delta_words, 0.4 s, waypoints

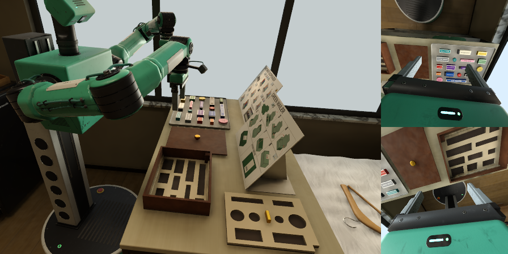R -30 368 854, 0 100 0, -19 0 -98, 110. L -112 317 1241, 0 100 0, 19 0 98, 110. Base. Camera 1469, 2 49 87, 100 -4 0

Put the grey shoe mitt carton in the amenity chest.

R left 1 up 1 away 1 tipaway 0 L left 1 away 1 B566429502
